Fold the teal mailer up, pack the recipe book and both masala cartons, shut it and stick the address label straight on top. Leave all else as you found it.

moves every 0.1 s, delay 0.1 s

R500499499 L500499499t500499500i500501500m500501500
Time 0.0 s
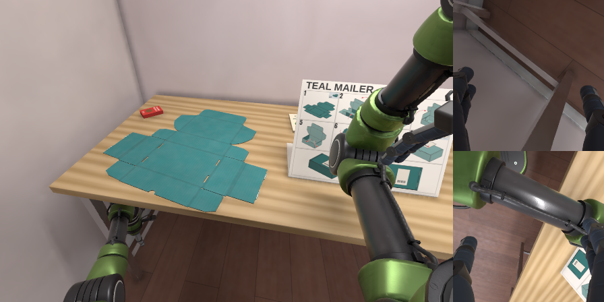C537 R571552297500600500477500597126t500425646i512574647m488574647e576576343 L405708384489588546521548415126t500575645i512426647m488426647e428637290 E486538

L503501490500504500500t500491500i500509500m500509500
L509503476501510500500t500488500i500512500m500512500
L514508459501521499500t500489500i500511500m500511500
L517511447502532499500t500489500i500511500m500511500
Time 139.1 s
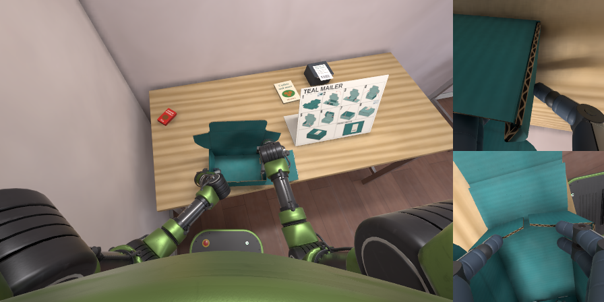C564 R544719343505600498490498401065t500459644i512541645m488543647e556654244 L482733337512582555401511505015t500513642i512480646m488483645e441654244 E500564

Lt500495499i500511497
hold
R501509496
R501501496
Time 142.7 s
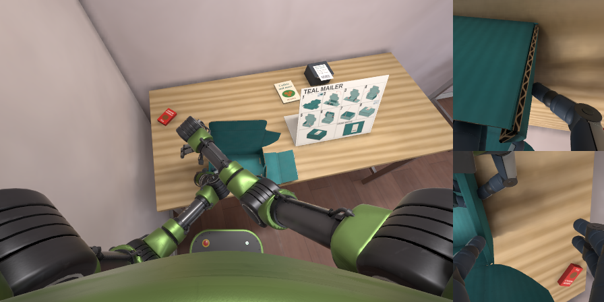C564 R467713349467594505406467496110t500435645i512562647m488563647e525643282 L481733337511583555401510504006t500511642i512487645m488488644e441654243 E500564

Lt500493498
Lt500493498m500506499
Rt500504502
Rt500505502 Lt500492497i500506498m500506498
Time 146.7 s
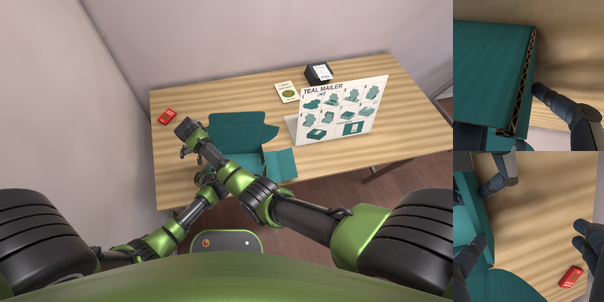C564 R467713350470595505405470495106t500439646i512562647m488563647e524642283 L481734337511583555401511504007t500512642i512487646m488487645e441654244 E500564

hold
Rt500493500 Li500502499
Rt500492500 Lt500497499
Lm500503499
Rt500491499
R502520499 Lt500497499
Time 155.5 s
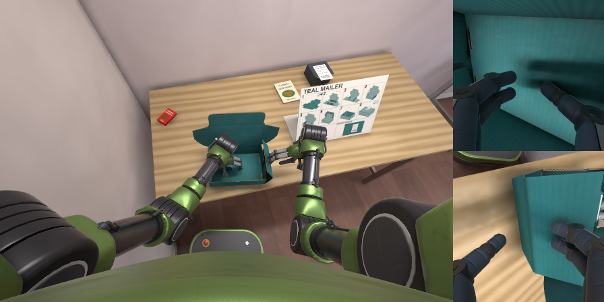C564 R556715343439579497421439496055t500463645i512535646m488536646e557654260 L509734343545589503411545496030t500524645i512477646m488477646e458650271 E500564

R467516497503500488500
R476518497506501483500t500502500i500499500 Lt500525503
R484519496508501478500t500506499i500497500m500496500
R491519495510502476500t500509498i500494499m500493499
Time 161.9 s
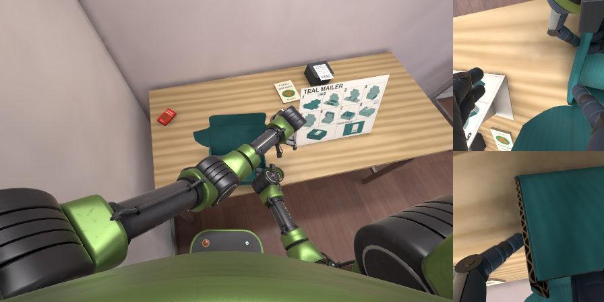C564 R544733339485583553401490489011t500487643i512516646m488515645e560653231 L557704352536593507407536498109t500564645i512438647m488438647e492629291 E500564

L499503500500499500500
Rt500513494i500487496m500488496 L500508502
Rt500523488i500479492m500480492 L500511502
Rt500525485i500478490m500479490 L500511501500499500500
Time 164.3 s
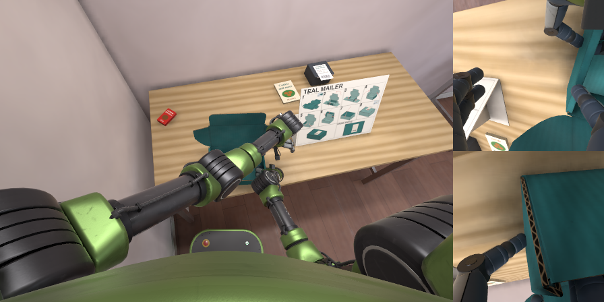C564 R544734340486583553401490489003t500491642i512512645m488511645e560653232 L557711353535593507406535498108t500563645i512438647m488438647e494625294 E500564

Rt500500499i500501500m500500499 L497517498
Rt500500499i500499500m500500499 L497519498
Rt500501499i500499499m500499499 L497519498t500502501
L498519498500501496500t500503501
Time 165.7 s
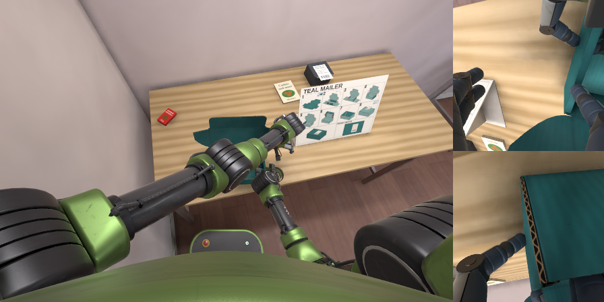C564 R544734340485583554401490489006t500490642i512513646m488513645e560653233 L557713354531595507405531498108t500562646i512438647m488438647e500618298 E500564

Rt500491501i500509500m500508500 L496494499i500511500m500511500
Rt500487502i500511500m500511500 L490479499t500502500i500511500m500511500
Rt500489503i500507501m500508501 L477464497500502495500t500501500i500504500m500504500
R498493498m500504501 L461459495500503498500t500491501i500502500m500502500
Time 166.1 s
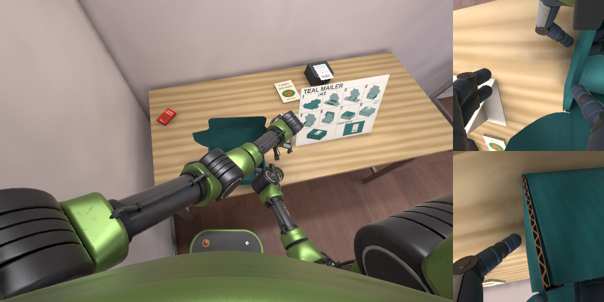C564 R544734339485583553401490489023t500480643i512521646m488521645e559653231 L555710353533594506406533499099t500564646i512448647m488448647e494624293 E500564

R499477497m500501501 L442471491500504501500t500481501i500508500m500508500
R499459498t500492501i500507501m500507501 L429485490500504502500t500497500i500504500m500504500
R501442499499500500500t500484501i500516501m500515501 L421496491500504503500t500495499i500504500m500504500
R507433499497501499500t500477500i500523500m500523500 L418499493500504504500
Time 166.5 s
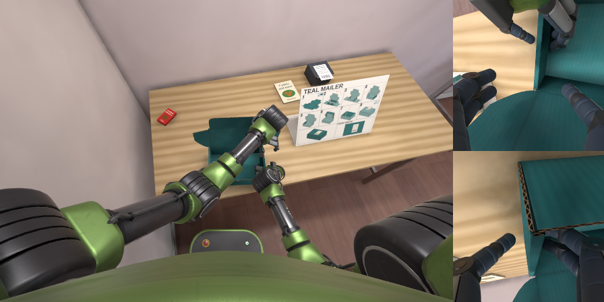C564 R544725339485583553401490489035t500473645i512526647m488526646e560653230 L537701351533594505406533503084t500553647i512453647m488453647e480639285 E500564

R521432497494501499500t500473500i500527500m500527500 L417499495500505505500t500498499
R537438494490502498500t500472500i500528500m500529500 L418499495500505505500t500497500
R550445491487502497500t500472500i500529500m500529500 L419498496500505505500t500497500i500502500m500503500
R558451490486502496500t500479499i500522499m500522499 L419496496500505505500t500488500i500509500m500509500
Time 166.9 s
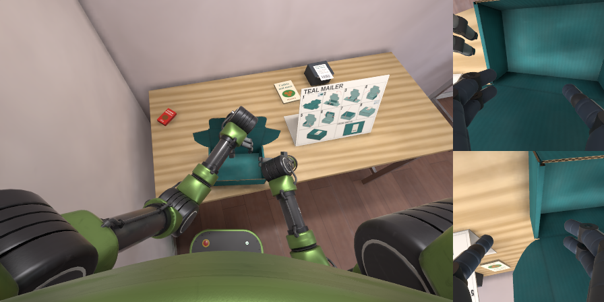C564 R552704338487587547401490491097t500442646i512556648m488557648e560652226 L510701350529596503404528508081t500551646i512453647m488453647e465648275 E500564

R562455490485502496500t500487499 L419495498500505506500t500497500i500500499m500500499
R564458490485503496500 L419494500501505506500i500498500m500498500
R565459490485503496500 L420493502501506507500
R566461490485503496500 L420491503500507508500
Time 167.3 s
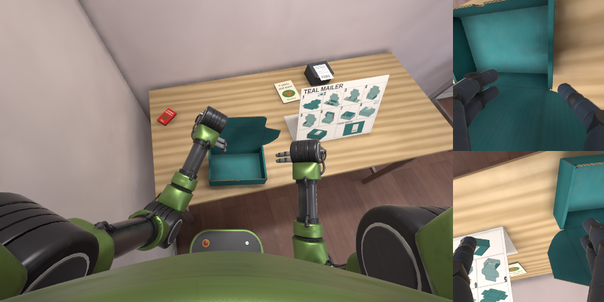C564 R573689335492594532400493495126t500425645i512574646m488574646e554653231 L483699350523597502404523514075t500547646i512454647m488455647e454652268 E500564

R567461489486502496500 L420490505500507508500
R567461489486502496500 L421489507500508509500
R567461489487502496500 L421489508501508509500
R567461489487503496500 L421490511501509510500
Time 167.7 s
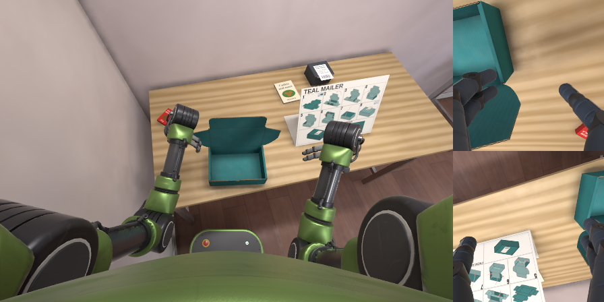C564 R595676331495599516400496498126t500424645i512574646m488574646e554654244 L456696352515599500404515522077t500547646i512453647m488454647e449653264 E500564

R567461489488502496500 L421492513501509511500
R565462490490502497500 L424494513500509510500
R557465491492501497500 L433496510500507508500
R544472492495501498500 L447497506501505506500
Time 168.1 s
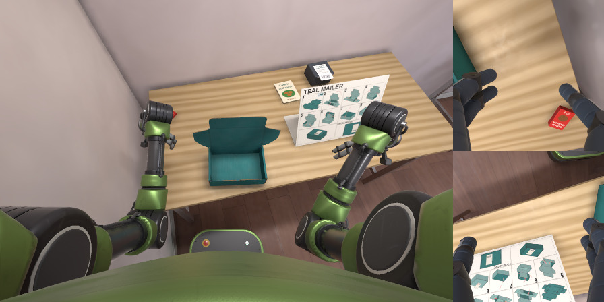C564 R617663327499600504400499500126t500424645i512574646m488574646e562653260 L430694356505600500405504532077t500547646i512453647m488454647e445653265 E500564

R526482494 L468498503
L485499501
hold
hold
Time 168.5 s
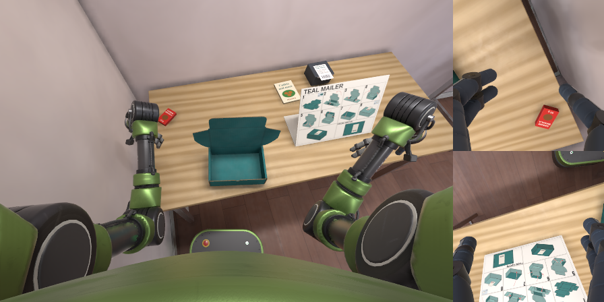C564 R626657325500600500400500501126t500424645i512574646m488574646e569651267 L419693357501600500406501535077t500547646i512453647m488454647e443652266 E500564

L499500499500500500500
hold
hold
B500498503
B500492509
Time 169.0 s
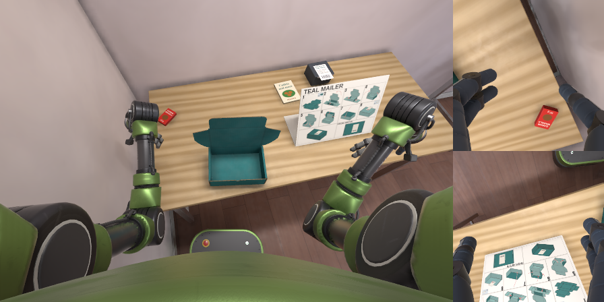C564 R626657325500600500400500501126t500424645i512574646m488574646e569651267 L418693357501600500406500535077t500547646i512453647m488454647e443652266 E500564

B501485517
B501477525
B501470533
B502464540
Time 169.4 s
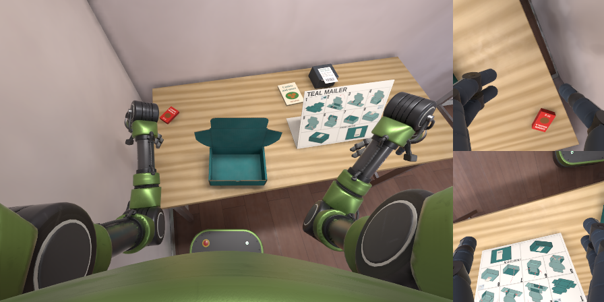C564 R626657325501600500400501501126t500424645i512574646m488574646e570651267 L419693357501600500406501535077t500547646i512453647m488454647e444652266 E500564

B503458547
L501499500 B503452553
B503447559
B504444564
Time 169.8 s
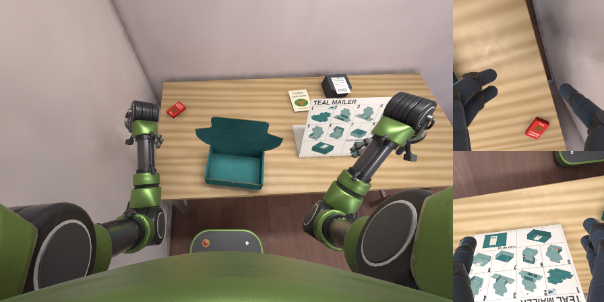C564 R626657326500600500400500501126t500424645i512574646m488574646e569651267 L419693357501600500406501535077t500547646i512453647m488454647e443652266 E500564

B505440568
B506437571
B506434573
B506433575
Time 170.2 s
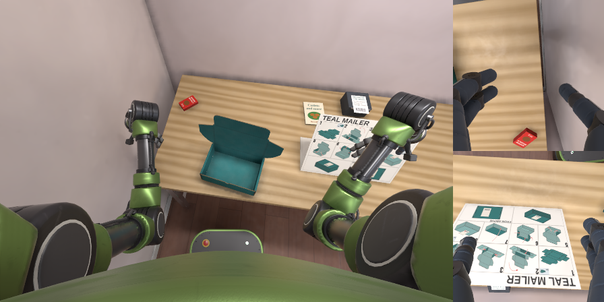C564 R626657326500600500400500501126t500424645i512574646m488574646e569651268 L419693358501600500406501535077t500547646i512453647m488454647e443652267 E500564

B506432576
B506432576
B506433575
B505436573
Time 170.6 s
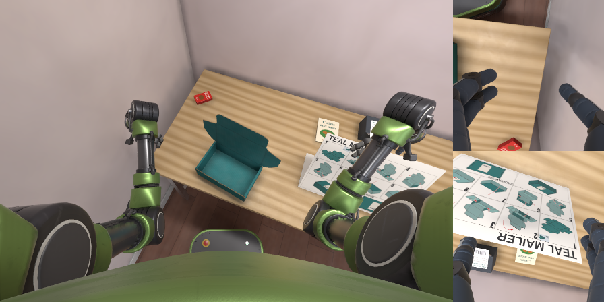C564 R626657326500600500400500501126t500424645i512574646m488574646e569651267 L418693358501600500406500535077t500547646i512453647m488454647e443652267 E500564

B505438571
B505441567
B505445562
B503450556
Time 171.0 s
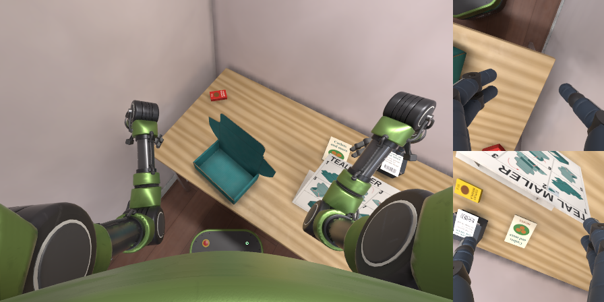C564 R626657326500600500400500501126t500424645i512574646m488574646e569651267 L418693358501600500406500535077t500547646i512453647m488454647e442652267 E500564

B503455551
B502460545
B502466538
B501473530
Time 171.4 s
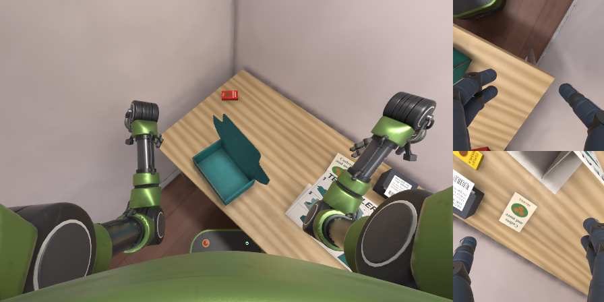C564 R625657326500600500400500501126t500424645i512574646m488574646e568651267 L418693357500600500406500535077t500547646i512453647m488454647e442652266 E500564

B501481522
B500488514
hold
hold
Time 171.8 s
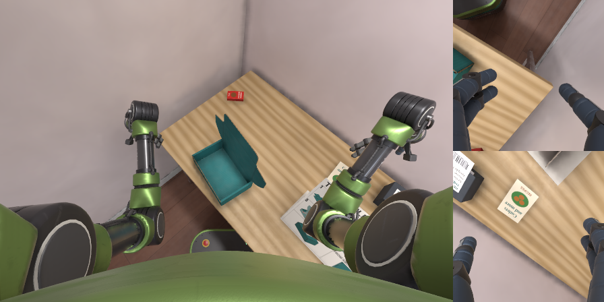C564 R625657325500600500400500501126t500424645i512574646m488574646e568651267 L418693357500600500406500535077t500547646i512453647m488454647e441652266 E500564

hold
hold
R501500499
hold
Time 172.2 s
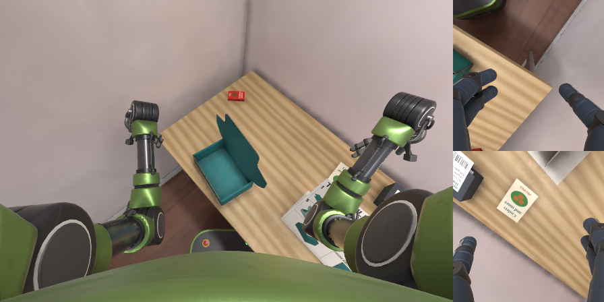C564 R626657325500600500400500501126t500424645i512574646m488574646e569651267 L419693357501600500406501535077t500547646i512453647m488454647e443652266 E500564

hold
hold
hold
R501517498500505500500
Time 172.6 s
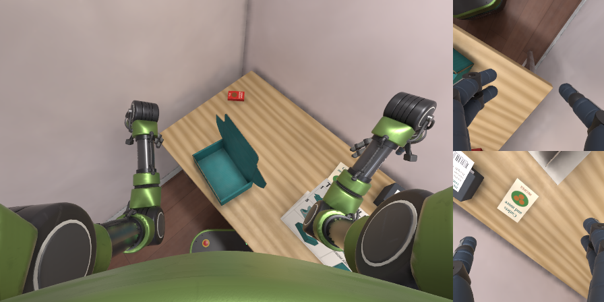C564 R626657325500600500400500501126t500424645i512574646m488574646e569651267 L418693357500600500406500535077t500547646i512453647m488454647e442652266 E500564

R504537497499510500500
R507558496498519501500
R510569495498525501500
R511575495497531501500
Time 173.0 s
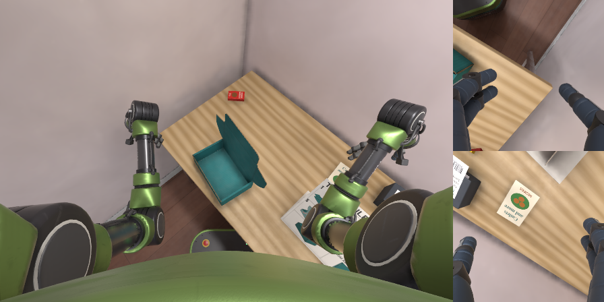C564 R627667325500600499401500511126t500424645i512574646m488574646e567652264 L419693357501600500406500535077t500547646i512453647m488454647e443652266 E500564

R511578494497534501500
R510578495497535501500
R510577495497533501500
R508568495497528501500
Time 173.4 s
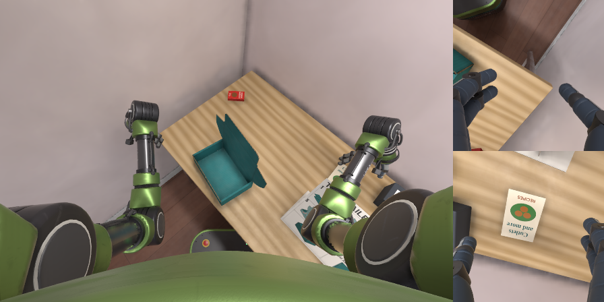C564 R631693324497600496411499547126t500424645i512574646m488574646e568652264 L419693357501600500406500535077t500547646i512453647m488454647e443652266 E500564

R506555496498522500500
R503534497499513500500
R500516498
hold
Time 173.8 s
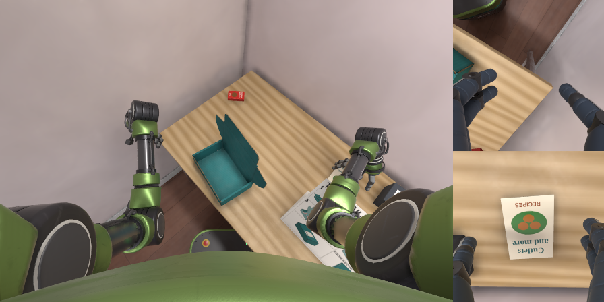C564 R633713322494600494428500569126t500424645i512574646m488574646e572650269 L418693357501600500406500535077t500547646i512453647m488454647e442652266 E500564

R499500499
hold
hold
R503507503
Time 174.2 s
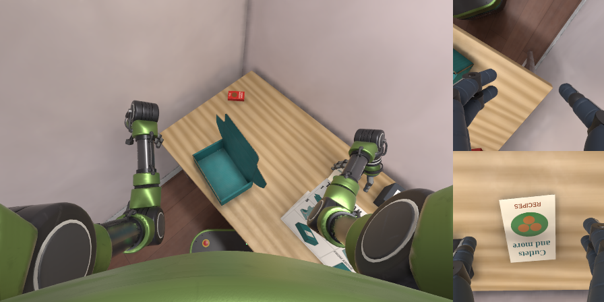C564 R633714322494600494429500570126t500424645i512574646m488574646e572650269 L419693357501600500406500535077t500547646i512453647m488454647e443652266 E500564

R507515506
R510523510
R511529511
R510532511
